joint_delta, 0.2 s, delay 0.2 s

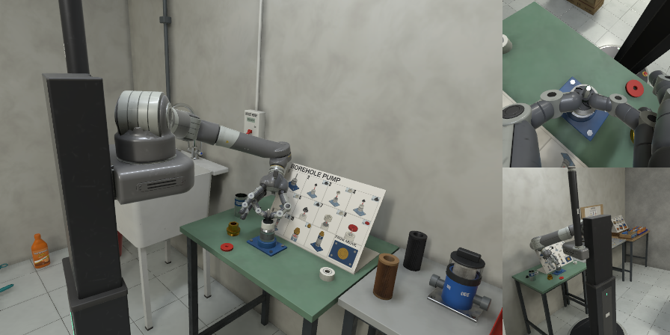R joints -59 103 -76 80 21 116 163, 502 49 119, -52 -48 -71, -73 68 7, 8, tips 0 -18 158, 30 94 176, 0 13 160, -30 94 176. Torso joints 937. Base. Camera -174 -838 659, 53 79 -30, 84 -55 4

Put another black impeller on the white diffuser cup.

R499498501503502497501537t500472518i500515492m500528518r500514493
